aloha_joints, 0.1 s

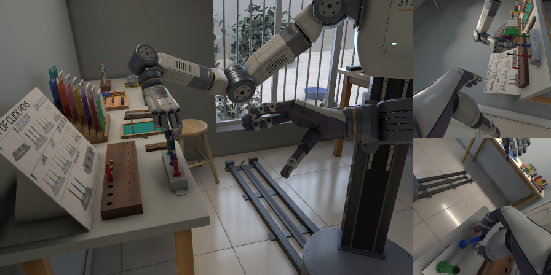R joints 11 47 40 73 67 -113 -84, 386 -604 128, 0 -1 -100, 56 83 0, 23, tips 15 28 124, 24 66 125, 7 66 126, -10 40 66, -22 40 59. L joints 53 -6 -61 63 108 -32 -110, 563 -299 208, 48 -71 -52, 51 71 -49, 96, tips 15 12 123, 21 -106 124, 4 -106 125, -13 -107 122, -28 -104 102. Torso joints 716. Base. Camera 1085 -207 453, -85 -35 -39, -36 93 -4
[0.933, -0.108, -1.072, 1.099, 1.883, -0.565, -1.921, 1.00, 0.015, 0.012, 0.123, 0.021, -0.106, 0.124, 0.004, -0.106, 0.125, -0.013, -0.107, 0.122, -0.028, -0.104, 0.102, 0.184, 0.815, 0.704, 1.274, 1.178, -1.970, -1.457, 0.24, 0.015, 0.028, 0.124, 0.024, 0.066, 0.125, 0.007, 0.066, 0.126, -0.010, 0.040, 0.066, -0.022, 0.040, 0.059, 0.716, 0.000, 0.000, 0.000]

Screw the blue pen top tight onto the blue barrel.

[0.931, -0.108, -1.071, 1.098, 1.884, -0.565, -1.925, 1.00, 0.015, 0.012, 0.123, 0.021, -0.106, 0.124, 0.004, -0.106, 0.125, -0.013, -0.107, 0.122, -0.028, -0.104, 0.102, 0.184, 0.886, 0.607, 1.195, 1.273, -1.978, -1.569, 0.24, 0.015, 0.027, 0.124, 0.024, 0.066, 0.125, 0.007, 0.066, 0.126, -0.010, 0.040, 0.066, -0.021, 0.040, 0.059, 0.717, 0.000, 0.000, 0.000]
